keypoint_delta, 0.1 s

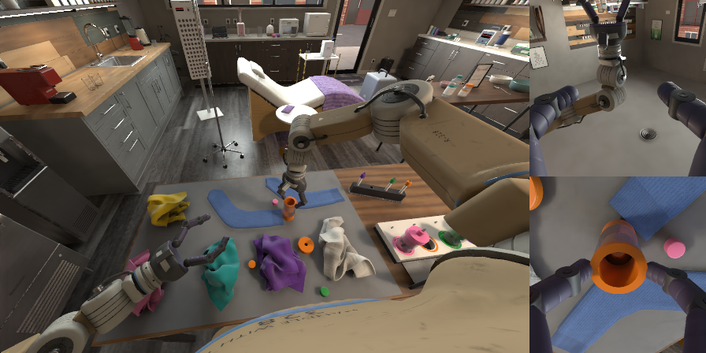R 101 559 406, 0 100 0, -73 0 68, 42, tips 0 -29 146, 0 30 146. L -131 425 220, 73 0 68, -68 -1 73, 69, tips 0 43 146, 0 -43 146. Base. Head -22 46. Camera 1508, 0 72 69, 100 0 0

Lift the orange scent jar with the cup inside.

R501501500502499498496499504t500498500i500502500 L500500500497500503503500497t500500500i500500500 B500500500
